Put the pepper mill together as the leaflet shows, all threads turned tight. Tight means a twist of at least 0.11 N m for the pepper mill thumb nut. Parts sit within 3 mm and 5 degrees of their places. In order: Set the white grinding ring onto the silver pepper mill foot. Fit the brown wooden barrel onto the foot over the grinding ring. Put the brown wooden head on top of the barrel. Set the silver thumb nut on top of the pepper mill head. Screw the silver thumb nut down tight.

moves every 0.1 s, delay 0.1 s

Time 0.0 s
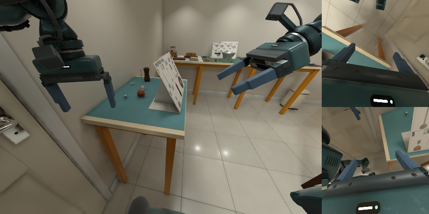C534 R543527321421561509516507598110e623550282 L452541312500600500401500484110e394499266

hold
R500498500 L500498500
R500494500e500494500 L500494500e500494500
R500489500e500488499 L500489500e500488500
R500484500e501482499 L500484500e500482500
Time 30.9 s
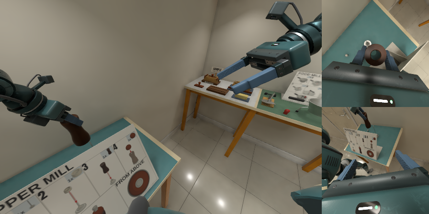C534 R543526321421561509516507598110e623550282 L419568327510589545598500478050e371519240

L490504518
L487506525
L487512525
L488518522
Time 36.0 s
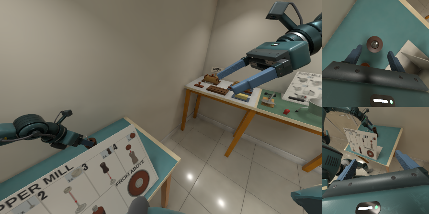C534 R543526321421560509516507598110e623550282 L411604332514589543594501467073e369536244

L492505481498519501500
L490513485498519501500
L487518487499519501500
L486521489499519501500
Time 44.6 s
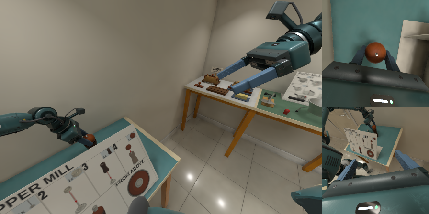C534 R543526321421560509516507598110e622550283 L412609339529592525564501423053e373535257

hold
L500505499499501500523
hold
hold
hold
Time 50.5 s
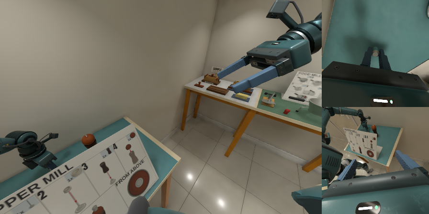C534 R543526321421561509516507598110e622550283 L372633317500600500594500466021e370543250

L521459505500493500500
L526458506500492500500
L529459506500492500500e501485501
L532460507499491500500e503484506
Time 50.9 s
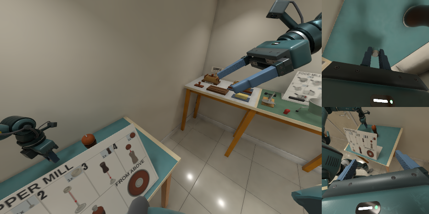C534 R543526321421561509516507598110e622550283 L381616319500600501597500476021e369538247

L535462508499491500500e505485511
L537465509500491500500e506486512
L539467510500491500500
L540469511500491499500
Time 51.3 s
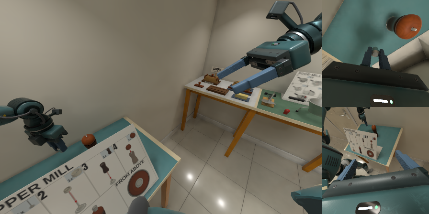C534 R543526321421561509516507598110e623550282 L395601322500600500599500489021e371532251

L539474512500491499500
L537479514500492500500
L531486513500494500500
L521492511500496500500
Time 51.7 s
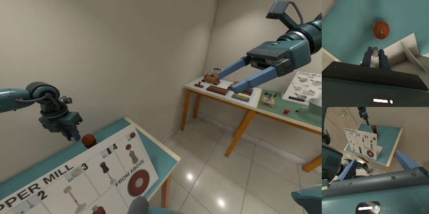C534 R543526321421561509516507598110e623550283 L411590327500600500600500501021e376527259

L512497506
hold
hold
hold
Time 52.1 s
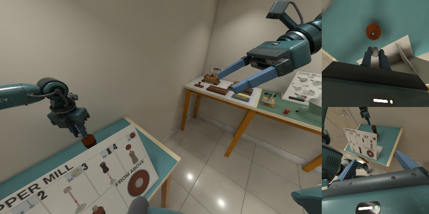C534 R543526321421561509516507598110e623550283 L416589329500600500600500504021e379525264

hold
hold
L500499500
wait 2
L500500500
hold
L499501502
L498502504
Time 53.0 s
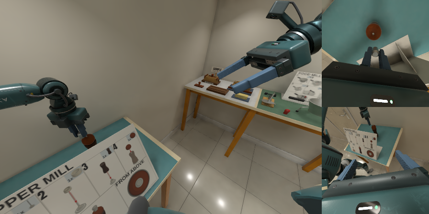C534 R543526321421561509516507598110e623550283 L416589329500600500600500504021e379525264

L496503509
L494505515
L493507517e507500511
L493509516
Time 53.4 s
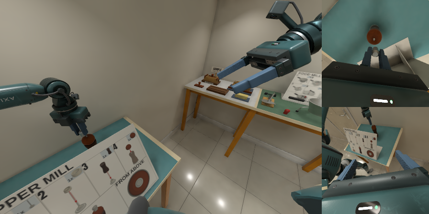C534 R543526321421561509516507598110e623550283 L414590334500600500600500504021e380526266

L494509512
L496508506
L499507502
L500507501
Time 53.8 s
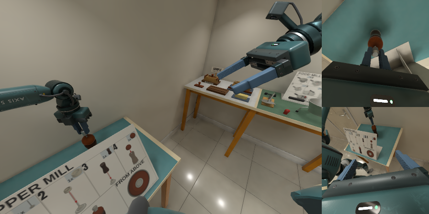C534 R543526321421561509516507598110e623550282 L412594338500600500600500504021e382527269

L500507500
L500507500
L500505500
L500503500
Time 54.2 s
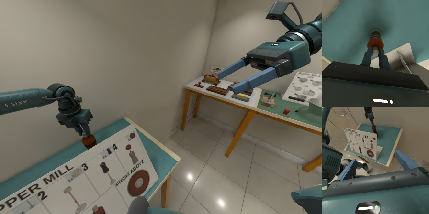C534 R543526321421561509516507598110e623550282 L412597338500600500600500504021e382529270

L500502500
hold
hold
L500503500500521500500
L500503500500542500500
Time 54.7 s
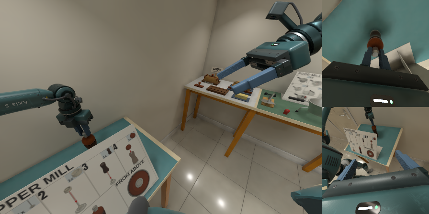C534 R543526321421560509516507598110e623550282 L412597338500600500600500502021e382529270

L500504500500553500500
L500504500500554500500e500503501
L500504500500554500500e500501500
L500504500500554500500
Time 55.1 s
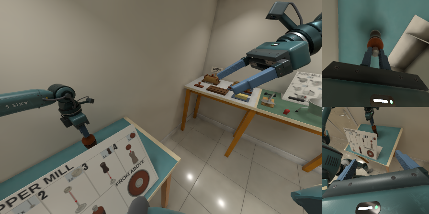C534 R543526321421560509516507598110e623550283 L412597338500600500575500434021e382530270

L500504500500554500500
L500504500500554500500
L500504500500554500500
L500504500500554500500
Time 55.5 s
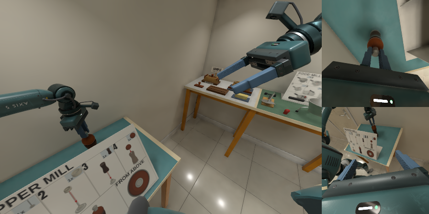C534 R543526321421560509516507598110e623550283 L412597338500600500508500400021e381531270

L500504500500554500500e499502499
L500504500500554500500e500500500
L500504501500554500500
L500504501500554500500
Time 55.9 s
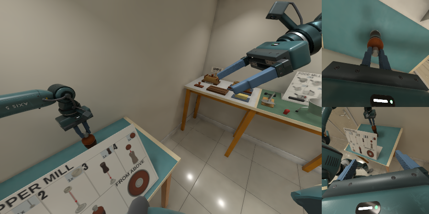C534 R543526321421560509516507598110e623550283 L412597338500600500444500417021e381532270

L500504501500554500500
L500504500500554500500
L500504500500554500500
L500504500499551500510e500501500
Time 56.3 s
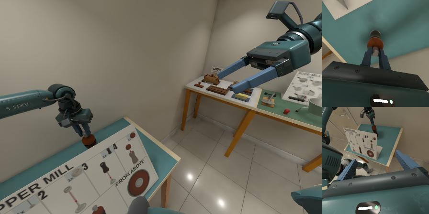C534 R543526321421560509516507598110e622550283 L412597338500600501401500488021e381533270

L500504500499533500508
L500502501500513500500
hold
hold
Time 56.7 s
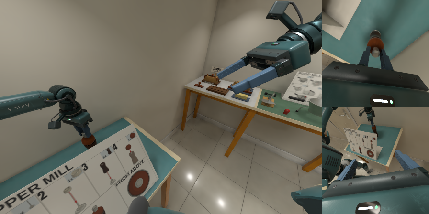C534 R543526321421561509516507598110e623550282 L412598338500600500404500527029e381534270

hold
hold
L500500500500478500500
L500499500500456500500
L500499500500445500500
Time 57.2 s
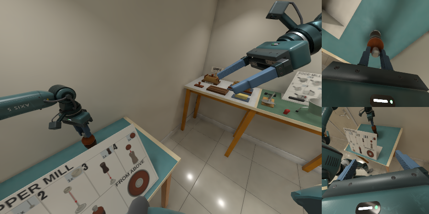C534 R543526321421561509516507598110e623550282 L412598338500600500401500517029e381534270

L500499500500445500500e500496499
L500499500500445500500
L500499500500445500500
L500499500500445500500
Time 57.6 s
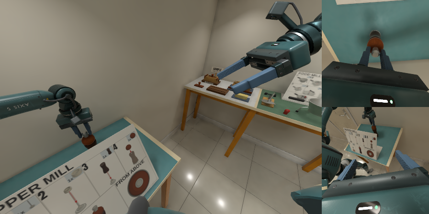C534 R543526321421561509516507598110e623550282 L412598338500600500413500450029e381533270

L499498500501445500500e500495499
L499499500501445500500
L500500499500445500500
L500500499500445500500
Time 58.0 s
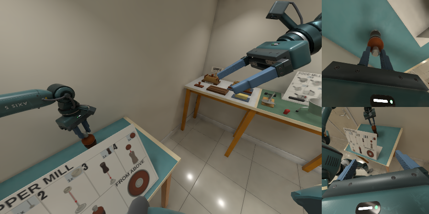C534 R543526321421561509516507598110e623550283 L411597338500600501485501401029e381531269

L500500500500444500500e501494500
L500500500500445500500
L501500500500445500500
L500500500500445500500
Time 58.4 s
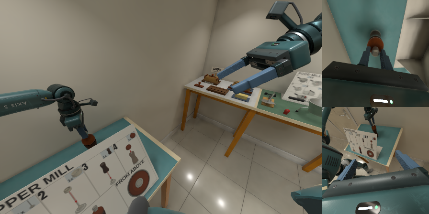C534 R543526321421561509516507598110e623550282 L411597338501600500560500420029e381530269

L500500500500445500500
L500500500500444500500
L500500500500444501500e502495501
L500500500500445501500
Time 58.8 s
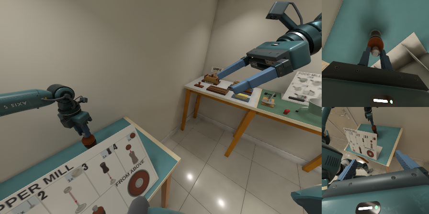C534 R543526321421561509516507598110e623550282 L411597338501600500599500486029e381530269

L500500500500445500500
L500500500500445500500
L500500500500445500500e502494501
L500500500500445500500
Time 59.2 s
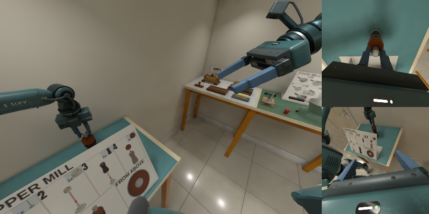C534 R543526321421561509516507598110e623550283 L411597338500600500579500561029e382528270

L500500500500448500500
L500500500500467500500
L500500500500487500500
L500500500
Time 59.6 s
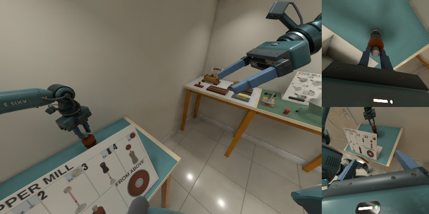C534 R543526321421561509516507598110e623550283 L411597338500600500524500597029e383526270

L500500500500500500471
hold
hold
hold
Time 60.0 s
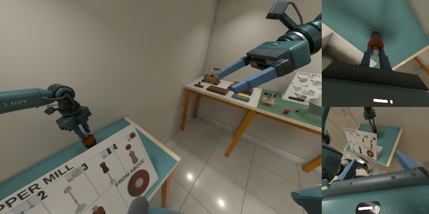C534 R543526321421561509516507598110e623550283 L411597338500600500522500598021e383526270

L500500500500504500500
L500500500500522500500
L500501500500542500500
L500501500500553500500e500502501
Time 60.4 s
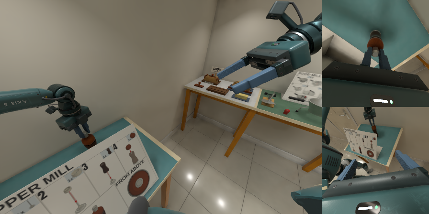C534 R543526321421561509516507598110e623550282 L411597338500600500534500594021e382527270

L500502500500555500500
L500502500500555500500
L500503500500555499500
L500503499500555499500
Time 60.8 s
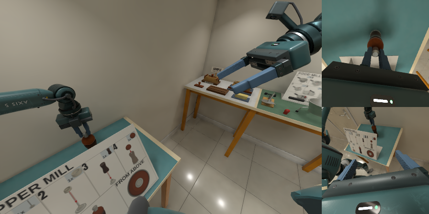C534 R543526321421560509516507598110e623550283 L411598338500600500590500544021e382528270

L500504499500555500500e499504500
L500504500500555500500e500501500
L500504500499556500500
L500505500499556500500
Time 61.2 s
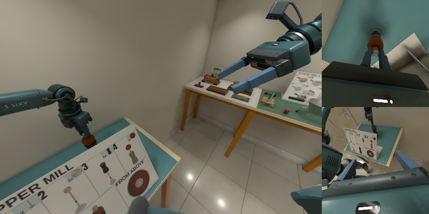C534 R543526321421560509516507598110e622550283 L411598338500600501594500467021e382529270

L500505499499555500500
L499505499499555499500
L499505499499555500500
L500505499499555500500e500501500
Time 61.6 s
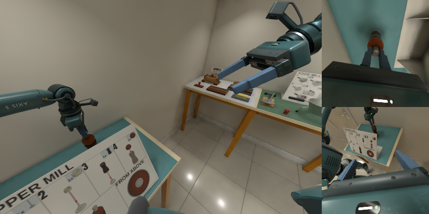C534 R543526321421560509516507598110e622550283 L411597338500600501543501410021e381531270

L499505500499556500500
L499504500499556500500
L499504499499555500500
L499504499499555500500
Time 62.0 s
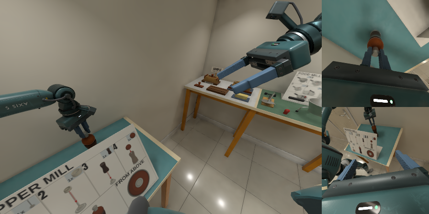C534 R543526321421560509516507598110e622550283 L411598338500600501465501406021e381532270

L499504500499555500500
L499504500499555500500e500502500
L499504500499555500500e501499501
L500504500500556500500
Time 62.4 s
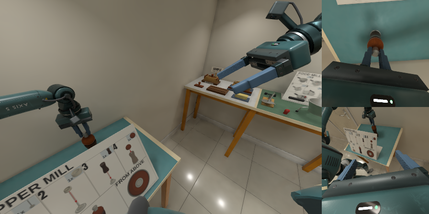C534 R543526321421560509516507598110e622550283 L411598338501600501409501459021e381533269

L500504500500552501510
L499504500500533500508
L499504500499513500500
hold
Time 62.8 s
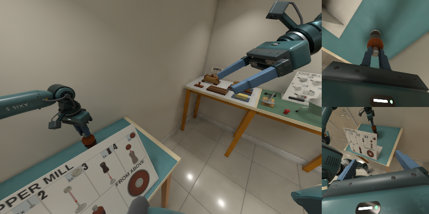C534 R543526321421560509516507598110e623550283 L411598338500600501403500525021e381533269

hold
hold
hold
hold
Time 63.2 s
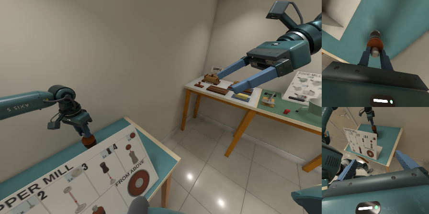C534 R543526321421561509516507598110e623550282 L411599338500600500404500527029e381534269

L501500500500478500500
L500499500500456500500
L500499500500446500500
L500499500500445500500e500495499
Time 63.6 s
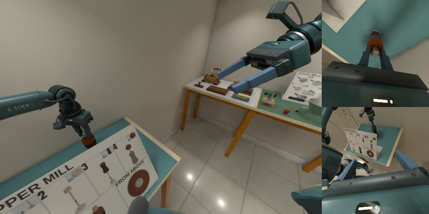C534 R543526321421561509516507598110e623550283 L412598338500600500400500497029e381534269

L500500500500444501500
L500500500500444501500
L500500500500445500500
L500500500501445500500
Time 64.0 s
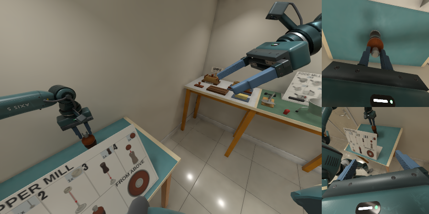C534 R543527321421560509516507598110e623550282 L411599338500600500432500427029e381533270

L500500500500445500500e501495500
L500500500500445500500
L500500500500445500500
L500500500500444500500
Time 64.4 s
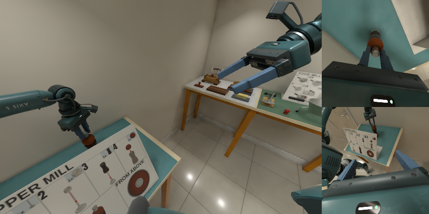C534 R543526321421561509516507598110e623550283 L411598338500600500504500400029e381531270

L500500500500445500500
L500500500500445501500e501495500
L501500500500445501500
L501500500500444500500
